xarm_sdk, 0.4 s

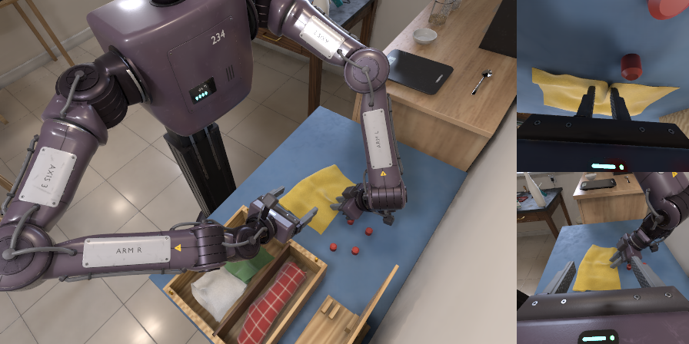R 380 -1 225, -9 90 -42, 100 10 0, 91. L 396 172 17, -61 -6 -79, 10 -99 0, 24. Base. Camera 651 -292 901, -48 34 -80, 69 72 -10
right.set_servo_cartesian([379.6, -0.7, 225.1, 179.8, -65.4, 95.8])
right.set_gripper_position(701)
left.set_servo_cartesian([395.6, 171.7, 16.7, -179.8, 38.1, 5.9])
left.set_gripper_position(186)
base.move(0.0, 0.0, 0.0)

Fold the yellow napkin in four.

right.set_servo_cartesian([379.9, -0.4, 225.0, 179.9, -65.4, 95.7])
left.set_servo_cartesian([394.6, 172.2, 13.9, -179.6, 37.7, 6.0])
left.set_gripper_position(120)
